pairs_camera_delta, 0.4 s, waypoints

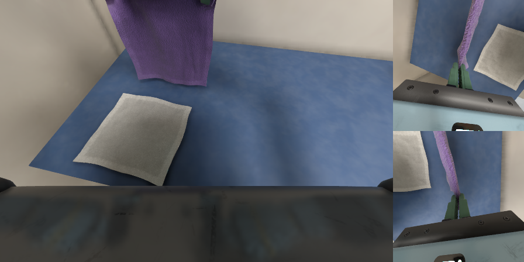R 22 -298 285, -17 23 96, 12 -96 25, 5. L -204 -319 295, 22 27 94, -7 96 -26, 4. Base. Head 0 61. Camera 374, 0 -48 -88

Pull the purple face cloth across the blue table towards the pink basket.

R: position x=+37 y=-5 z=-32 rotation rx=+0.1 ry=-2.5 rz=-1.5 grip=+2 | L: position x=+35 y=+4 z=-36 rotation rx=+0.0 ry=+0.2 rz=-2.5 grip=-4 | base forward=+0 left=+0 turn_left=+0.0
